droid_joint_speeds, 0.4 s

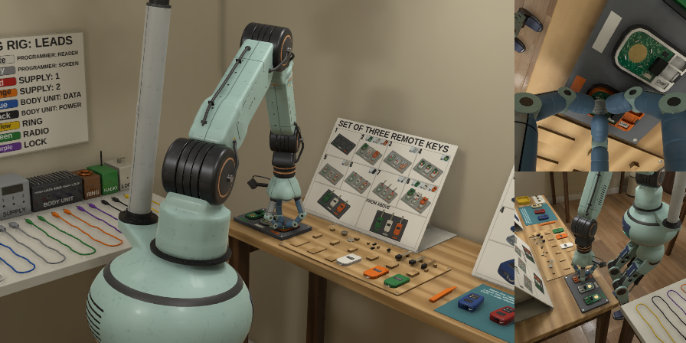R joints -44 45 97 -9 33 34, 357 375 16, 0 1 -100, 95 31 1, 14, tips 0 -15 133, 13 7 133, -13 7 133. Torso joints 287. Base. Camera -509 -1327 770, 40 87 -30, 91 -41 2

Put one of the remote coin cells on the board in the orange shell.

[0.00, 0.00, 0.00, 0.00, 0.00, 0.00, 0.86, 0.000, -0.014, 0.001, 0.015, 0.009, 0.005, -0.015, 0.009, 0.006, 0.000, 0.000, 0.000, 0.000]
